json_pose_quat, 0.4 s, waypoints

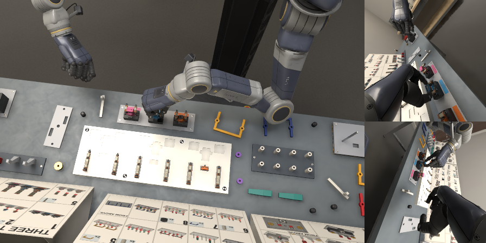R 506 -256 117, 58 9 -81, -11 99 3, 19, tips 16 23 107, 17 71 108, 6 44 74, -10 40 66, -21 39 60. L 429 -9 66, 18 8 -98, -49 87 -2, 13, tips 15 -27 124, 15 -66 126, 7 -45 63, -10 -43 56, -22 -41 51. Base. Camera 705 274 1006, -30 -19 -93, -60 80 2
{"right": {"position": [0.506, -0.256, 0.117], "rotation": [0.305, -0.051, 0.951, 0.030], "gripper": 0.019, "thumb": [0.016, 0.023, 0.107], "index": [0.017, 0.071, 0.108], "middle": [0.006, 0.044, 0.074], "ring": [-0.010, 0.040, 0.066], "little": [-0.021, 0.039, 0.060]}, "left": {"position": [0.429, -0.009, 0.066], "rotation": [0.099, -0.256, 0.962, 0.014], "gripper": 0.013, "thumb": [0.015, -0.027, 0.124], "index": [0.015, -0.066, 0.126], "middle": [0.007, -0.045, 0.063], "ring": [-0.010, -0.043, 0.056], "little": [-0.022, -0.041, 0.051]}, "base": [0.000, 0.000, 0.000]}

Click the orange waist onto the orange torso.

{"right": {"thumb": [0.016, 0.024, 0.107], "middle": [0.006, 0.044, 0.073], "ring": [-0.010, 0.041, 0.065]}, "left": {"position": [0.427, -0.009, 0.074], "gripper": 0.017, "thumb": [0.015, -0.025, 0.124], "index": [0.015, -0.069, 0.126], "middle": [0.007, -0.044, 0.070], "ring": [-0.010, -0.042, 0.062], "little": [-0.022, -0.039, 0.056]}}
